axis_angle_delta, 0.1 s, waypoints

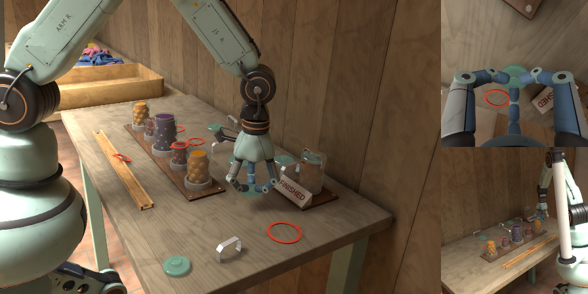R 393 -241 48, 0 0 -100, 100 0 0, 17, tips 0 -17 131, 14 8 132, -14 7 132. Base. Camera -39 -840 491, 45 79 -42, 87 -49 2

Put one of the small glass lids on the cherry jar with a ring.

position: -1.4 4.9 6.1; rotation: -0.36 0.18 0.91 0.5; gripper: 0.2; thumb: 0.0 0.5 -0.3; index: -0.7 -0.4 -0.5; middle: 0.7 -0.3 -0.5
base: 0.0 0.1 0.0
